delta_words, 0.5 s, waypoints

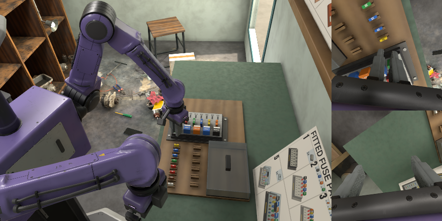R -80 612 299, 0 100 0, 48 0 88, 94. L -15 810 725, 0 100 0, -72 0 70, 15. Base. Camera 905, -5 69 72, 100 7 0

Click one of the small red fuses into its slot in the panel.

R right 0 L left 14 down 12 near 92 cw 36 B500500500
